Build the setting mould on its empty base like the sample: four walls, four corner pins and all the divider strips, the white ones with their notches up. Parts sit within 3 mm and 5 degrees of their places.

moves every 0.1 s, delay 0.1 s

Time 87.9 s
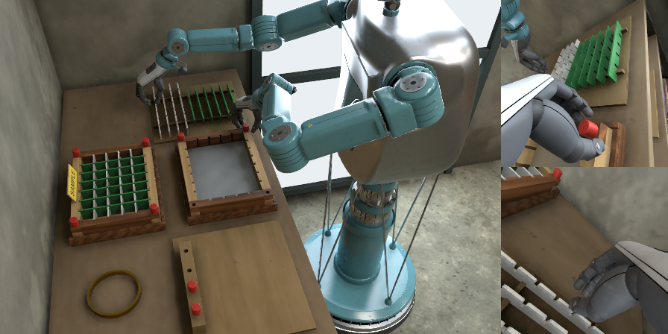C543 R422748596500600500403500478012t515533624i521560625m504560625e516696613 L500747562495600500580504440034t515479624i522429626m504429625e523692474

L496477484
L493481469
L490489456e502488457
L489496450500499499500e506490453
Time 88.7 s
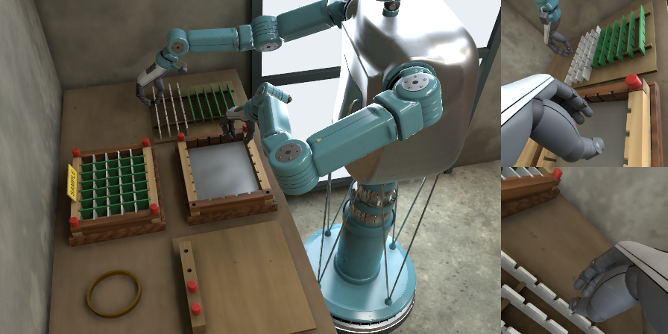C543 R422748596500600500402500478012t515533624i521560625m504560625e516696613 L494738535496600501581504442033t515477624i522429626m504429625e526684447

L489501448500498499500e521490460
L488500448499498500500e522489464
L488500448499498500500e524489467
L489500448500497499500e524488470
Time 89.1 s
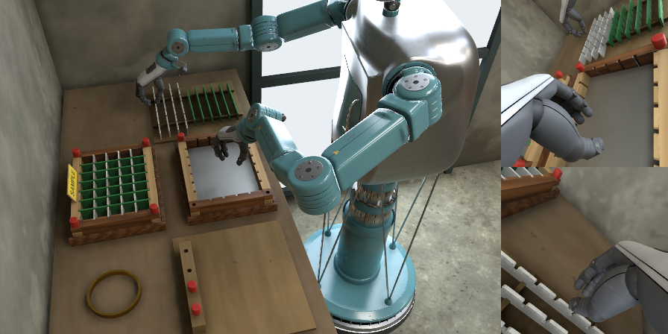C543 R421748596500600500403500478012t515533624i521560625m504560625e516696613 L489738512496600501583503444033t515477624i522429626m504429625e535680430

L489500448500497499500
L488500449500498499500
L488500449500498499500
L488500448499498499500
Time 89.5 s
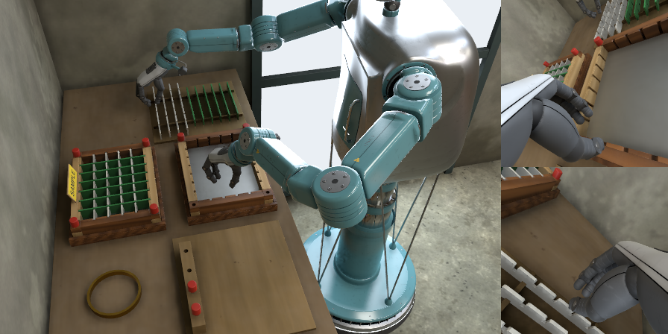C543 R422748596500600500403500478012t515533624i521560625m504560625e516696613 L483738488498600501585502447033t515477624i522429626m504429625e548674416

L488500448499498499500
L488500448500498499500
L489500448500497500500e515491490
L489500448
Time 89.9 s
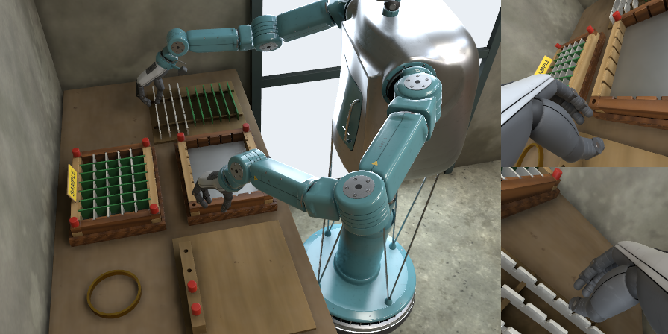C543 R422748596500600500403500478012t515533624i521560625m504560625e516696613 L479738466499600500587501450033t515477624i522429626m504429625e556671410

L488500449500498500500
L488500449500498499500
L489500448499498499500
L489501449499498499500
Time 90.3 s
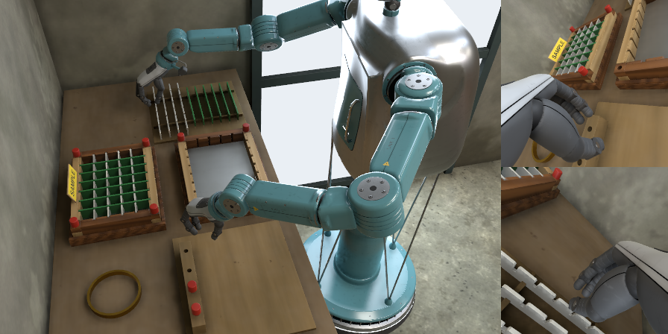C543 R422748596500600500403500478012t515533624i521560625m504560625e516696613 L474738444499600500588501453033t515477624i522429626m504429625e560670408

L489500451
L490501456500499500500
L492504464
L494507474
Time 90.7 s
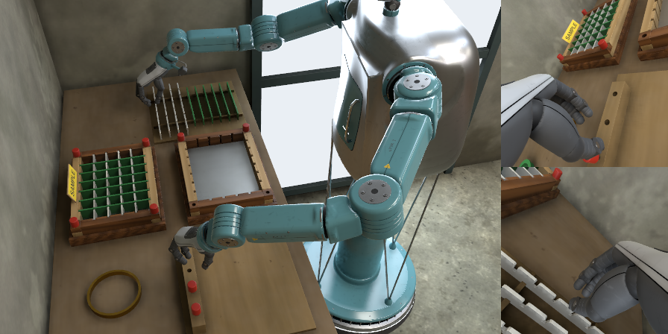C543 R422748596500600500403500478012t515533624i521560625m504560625e516696613 L470738426500600501589500455033t515477624i522429626m504429625e559672409

L497505486
hold
L500500500
hold
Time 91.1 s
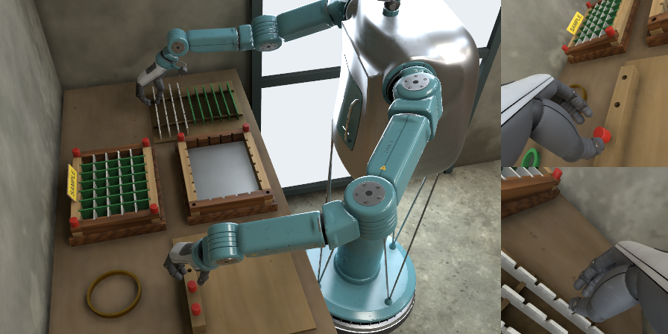C543 R422748596500600500403500478012t515533624i521560625m504560625e516696613 L469740419500600500589500455033t515477624i522429626m504429625e558674410

hold
L499510500
L499519500
L499521500e494505504
L499516500e495503503
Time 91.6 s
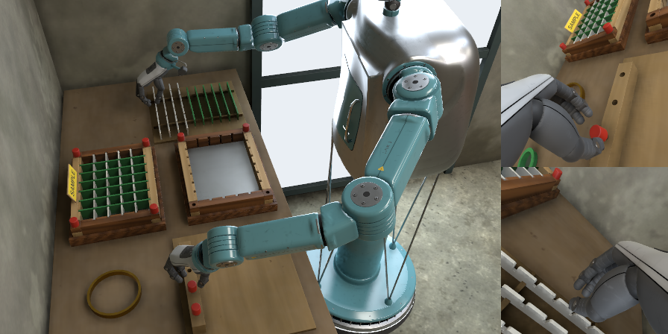C543 R422748596500600500403500478012t515533624i521560625m504560625e516696613 L468745419500600500589500455033t515477624i522429626m504429625e556676411

L500508500499500500500e498503502
hold
L500500500
Lt500499500i499504499m500502500
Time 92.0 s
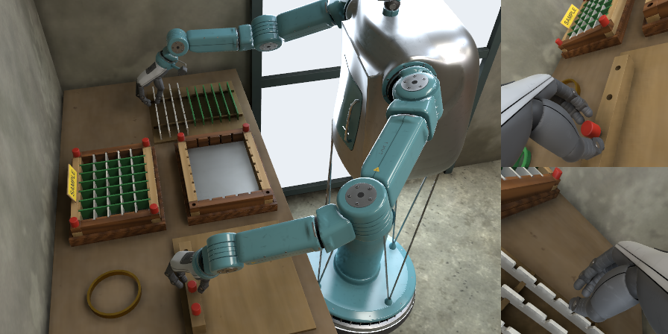C543 R422748596500600500402500478012t515533624i521560625m504560625e516696613 L468748419500600499589500455033t515477624i522429626m504429625e556677412

Lt500496500i499507499m500505500
Li500506500
Lt500496500i500504500m500505500
Lt500497500i500504500m500505500
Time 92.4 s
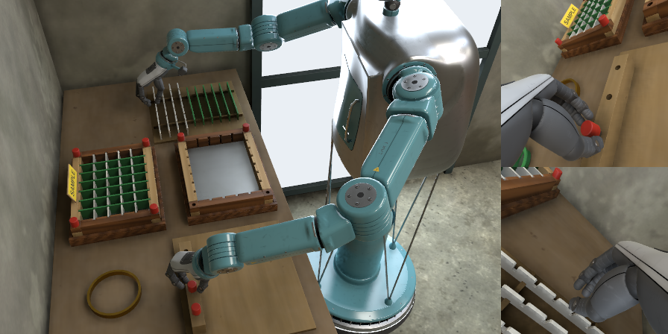C543 R422748596500600500403500478012t515533624i521560625m504560625e516696613 L468748419500600499589500455026t515475624i521435625m504433625e556677412

Lt500497500i500505500m500505500
Lt500497500m500505500
Lt500496500i500505500m500505500
Lt500501500i500501500m500505500
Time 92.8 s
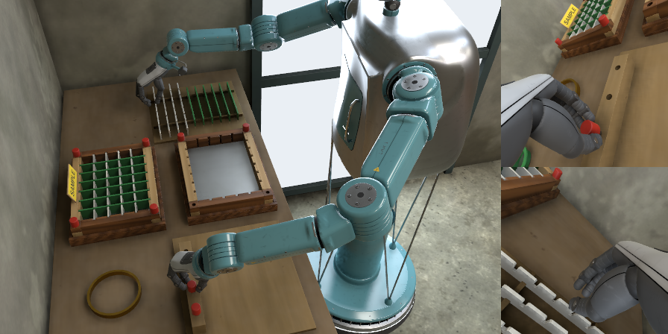C543 R422748596500600500403500478012t515533624i521560625m504560625e516696613 L468748419500600499589500455017t515471624i521439625m504439625e556677412

Lm500505500
Lt500496499i500503499m500500499
Lt500490498i500505498m501500499
L500498500t500491499i500504499m501499500
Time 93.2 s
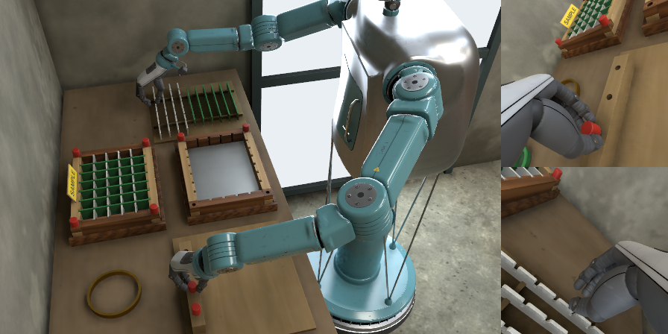C543 R422748596500600500403500478012t515533624i521560625m504560625e516696613 L468748419500600499589500455015t515472624i521441625m504442625e556677412

L500490500i499504499m500501500
L500479500i499505499m500503499
L501467502t501493498i499506498
L503460506
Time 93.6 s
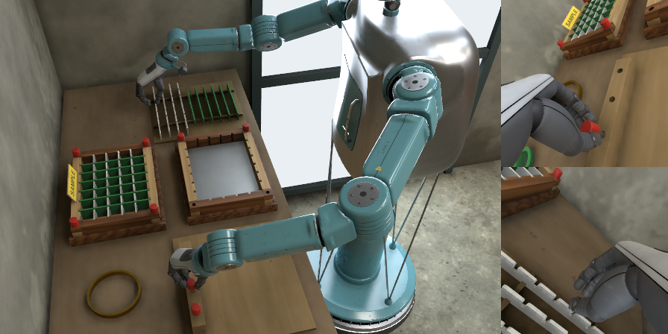C543 R421748596500600500403500478012t515533624i521560625m504560625e516696613 L468744419500600499589500455014t515470625i521441626m504441626e556675411

L511464519500502500500
L520474532501505500500t501492498
L526487541501508500500t501491498i500506498
L527496544500512499500t502490497e513493494
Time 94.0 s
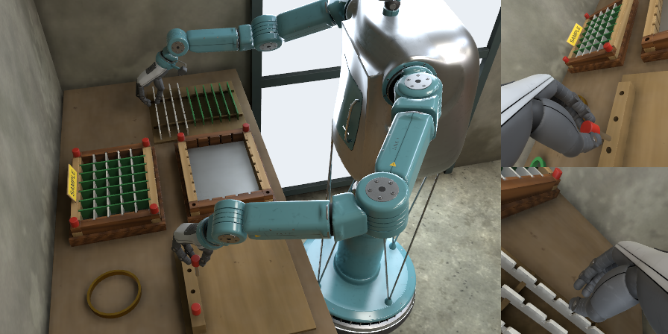C543 R422748596500600500403500478012t515533624i521560625m504560625e516696613 L474729428499600500587500451014t515470624i521441625m504441625e565668406

L528500545500514499500i500507498m500503498
L527500545501514500500
L528501545501514500500
L528500546501515499500
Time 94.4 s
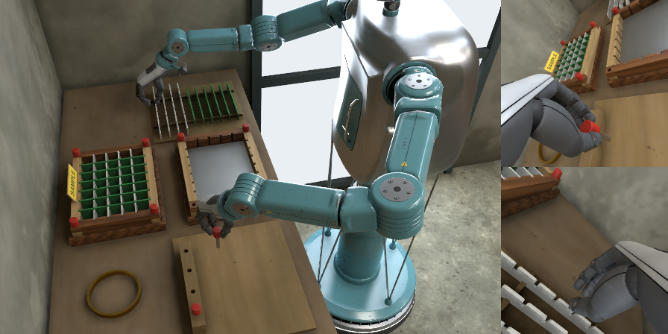C543 R421748596500600500403500478012t515533624i521560625m504560625e516696613 L484728445500600499577500437013t516470624i522441626m504441625e568667405

L528500545500515499500
L527500545500514500500
L527500545501514500500
L527500545501515500500e489499504
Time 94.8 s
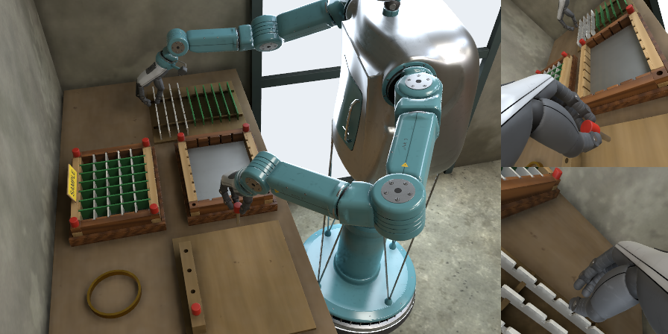C543 R422748596500600500403500478012t515533624i521560625m504560625e516696613 L496729464500600499562500422013t516470624i522441626m504442625e568667405

L527500545500514499500
L527500544500513499500
L525501540501510500500
L521502534501507500500
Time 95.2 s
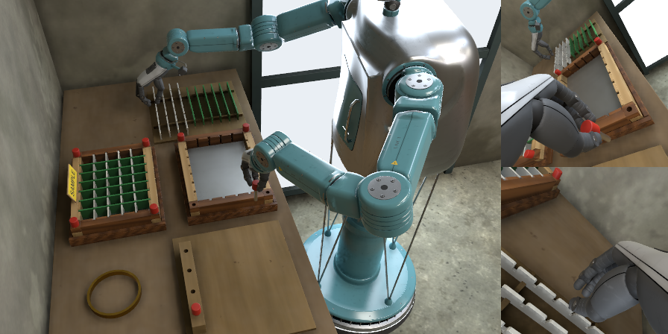C543 R422748596500600500402500478012t515533624i521560625m504560625e516696613 L509729485500600499543499410013t516470624i522441626m504442625e560668408

L515507524
L509512515
L504510507
hold
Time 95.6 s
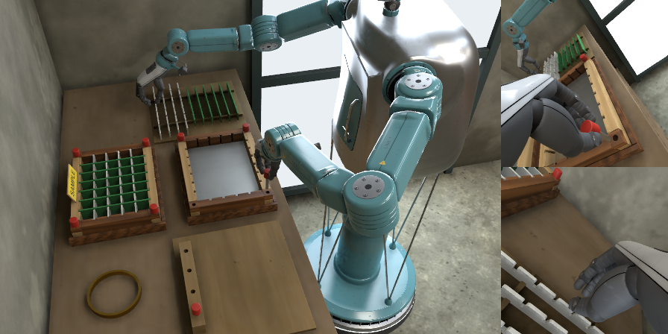C543 R422748596500600500403500478012t515533624i521560625m504560625e516696613 L514732495500600500540500408013t516470624i522441626m504442625e557671410

hold
hold
L499503499501501499500
L498506499502501499500
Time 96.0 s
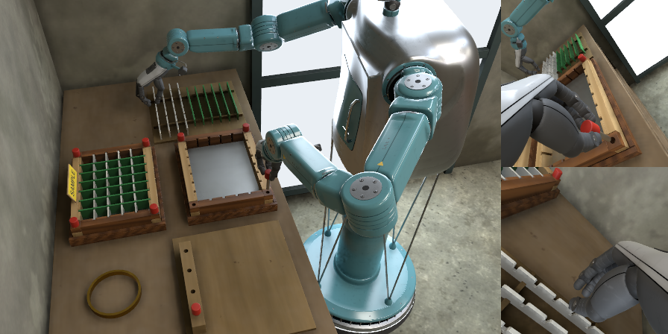C543 R422748596500600500403500478012t515533624i521560625m504560625e516696613 L514733495501600501539500408013t516470624i522441626m504442625e557671410

L498507499
L500506500
L500506500
L500507500
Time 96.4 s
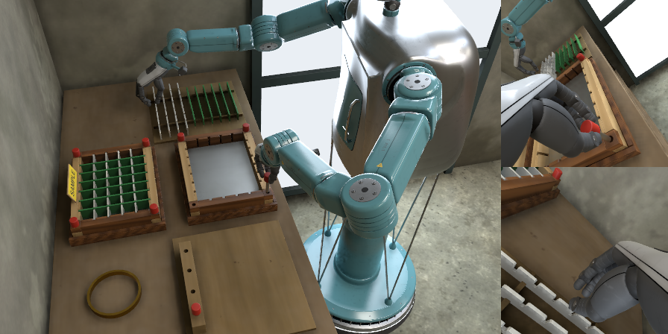C543 R422748596500600500403500478012t515533624i521560625m504560625e516696613 L514736495501600502539501408013t516470624i522441626m504442625e557673410

L500509500
L500511500
L500514500
L500515501
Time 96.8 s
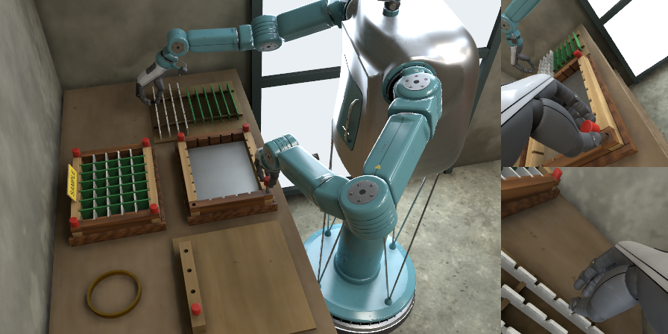C543 R422748596500600500403500478012t515533624i521560625m504560625e516696613 L514740495501600502539501408013t516470624i522441626m504442625e557675411

L500515501
L501513500
L501511499
L500508500e498500501
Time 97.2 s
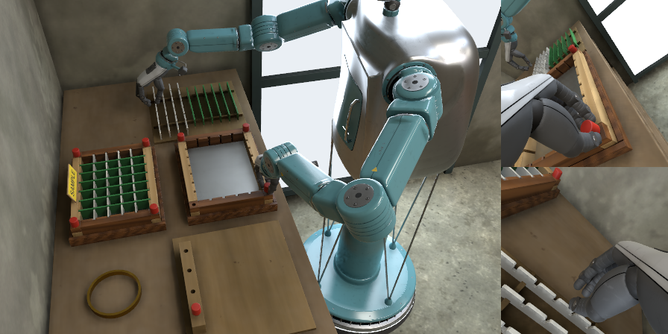C543 R422748596500600500403500478012t515533624i521560625m504560625e516696613 L514746495501600502539501408013t516470624i522441626m504442625e556677412

L499504500
hold
hold
Lt501493499i499506498m500502500
Lt500498500i500502500m500501500
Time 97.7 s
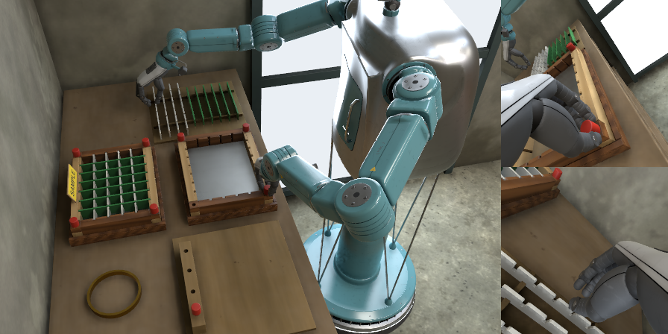C543 R422748596500600500403500478012t515533624i521560625m504560625e516696613 L514747495501600502539501408013t516470624i522441626m504442625e556677412

Lt500501500i500499500m500499500
Li500499500
Lt500501500i500498500m500498500
Lt500502500i500497500m500497500
Lt500506500i500492500m500492500
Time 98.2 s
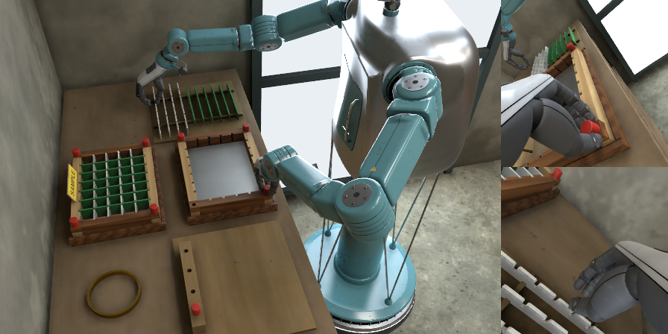C543 R422748596500600500403500478012t515533624i521560625m504560625e516696613 L514747495501600502539501408018t515472624i522439626m504439625e556677412

Lt500508500i500490500m500490500
Lt500504500
hold
hold
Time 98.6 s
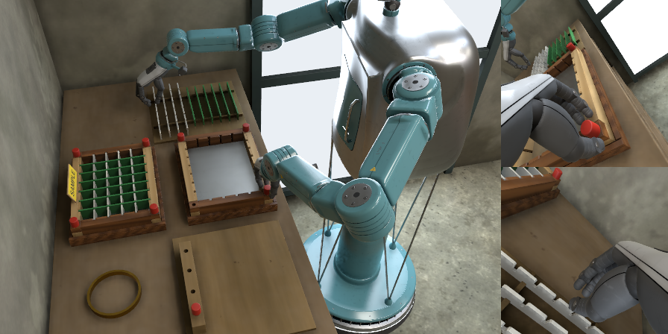C543 R422748596500600500403500478012t515533624i521560625m504560625e516696613 L514747495501600502539501408034t515478624i522429626m504429625e556677412

hold
L500498500
L500490500
L499480498
L493477485500498499500
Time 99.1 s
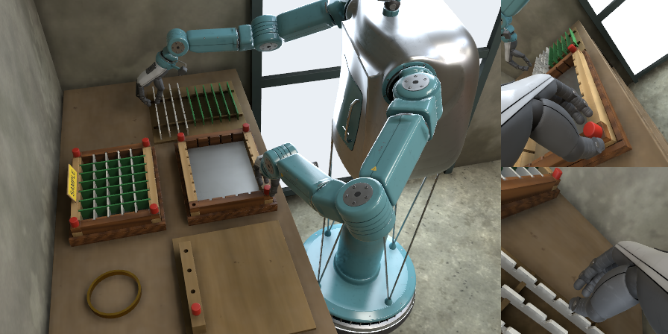C543 R422748596500600500403500478012t515533624i521560625m504560625e516696613 L514743494501600502539501408034t515478624i522429626m504429625e556675411

L487481472500497499500
L481490461500492500500
L478497455500488500500
L478500453500485500500
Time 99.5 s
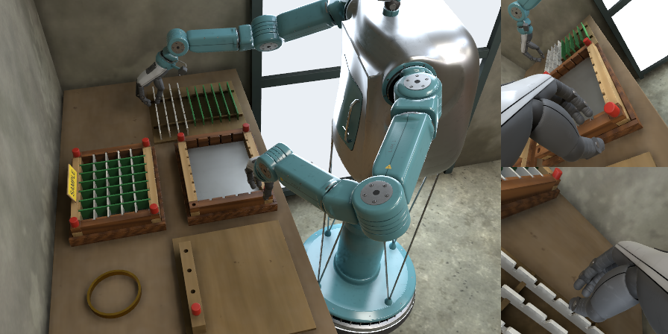C543 R422748596500600500403500478012t515533624i521560625m504560625e516696613 L507738479501600502549501413034t515478624i522429626m504429625e564671407

L478500453499483501500
L478500452499483500500
L478500452499483500500
L478500453499483500500
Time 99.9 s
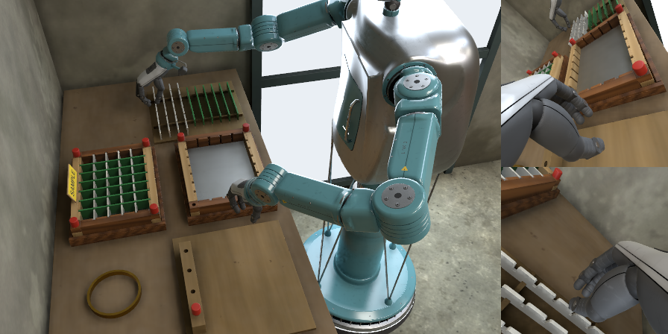C543 R422748596500600500403500478012t515533624i521560625m504560625e516696613 L499738462501600502566501425034t515478624i522429626m504429625e570670405

L478500453499483500500e505495498
L477500453499482500500e502495499
L477500453499483501500
L478500453499483501500
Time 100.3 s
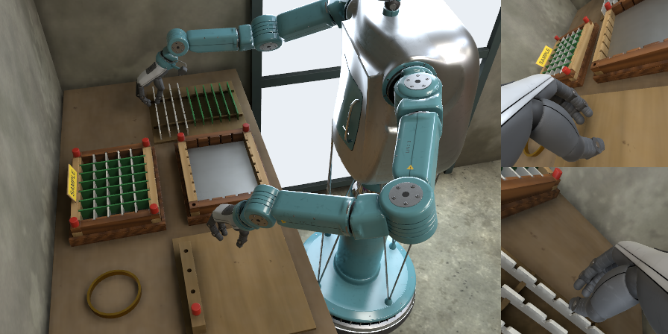C543 R422748596500600500402500478012t515533624i521560625m504560625e516696613 L488738439500600501585500447034t515478624i522429626m504429625e572668404

L478500453499483500500
L477500453499483500500
L478500454499483500500
L479500456499486500500
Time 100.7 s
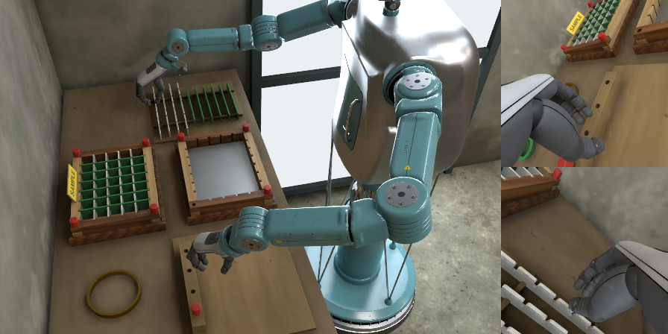C543 R422748596500600500403500478012t515533624i521560625m504560625e516696613 L480738422500600501594500466034t515478624i522429626m504429625e570669404

L481501459499490500500
L484504467499494501500
L489507477
L494505488500499500500
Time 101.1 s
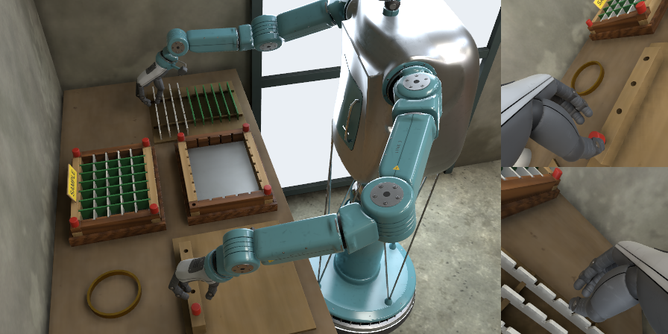C543 R421748596500600500403500478012t515533624i521560625m504560625e516696613 L473739406500600500598500479034t515478624i522429626m504429625e565671407

L498502496
hold
hold
L500510500499500501500e497500500
